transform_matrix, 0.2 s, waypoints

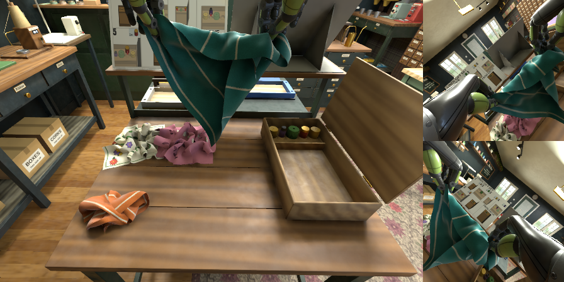R 488 -89 466, 40 13 -90, 85 30 43, 0, tips 15 44 124, 22 55 125, 3 51 124, -13 49 122, -28 50 109. L 493 111 466, 33 -13 -94, -87 33 -35, 0, tips 13 -48 124, 22 -55 127, 2 -49 126, -13 -47 122, -28 -49 109. Base. Head 0 40. Camera 108 14 539, 76 -1 -65, 0 -100 1
right matrix: -0.330 0.853 0.404 0.488 0.944 0.302 0.134 -0.089 -0.008 0.426 -0.905 0.466; gripper: 0.000; thumb: 0.015 0.044 0.124; index: 0.022 0.055 0.125; middle: 0.003 0.051 0.124; ring: -0.013 0.049 0.122; little: -0.028 0.050 0.109
left matrix: -0.355 -0.875 0.330 0.493 -0.935 0.332 -0.127 0.111 0.002 -0.353 -0.935 0.466; gripper: 0.000; thumb: 0.013 -0.048 0.124; index: 0.022 -0.055 0.127; middle: 0.002 -0.049 0.126; ring: -0.013 -0.047 0.122; little: -0.028 -0.049 0.109
base: 0.000 0.000 0.000
head: -0.001 0.699

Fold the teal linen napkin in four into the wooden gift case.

right matrix: -0.330 0.853 0.404 0.488 0.944 0.301 0.134 -0.089 -0.007 0.426 -0.905 0.466; thumb: 0.019 0.071 0.109; index: 0.020 0.039 0.118; middle: 0.005 0.045 0.121; ring: -0.012 0.049 0.121
left matrix: -0.356 -0.874 0.330 0.493 -0.935 0.333 -0.126 0.111 0.000 -0.353 -0.936 0.466; thumb: 0.019 -0.076 0.110; index: 0.019 -0.032 0.117; middle: 0.005 -0.039 0.120
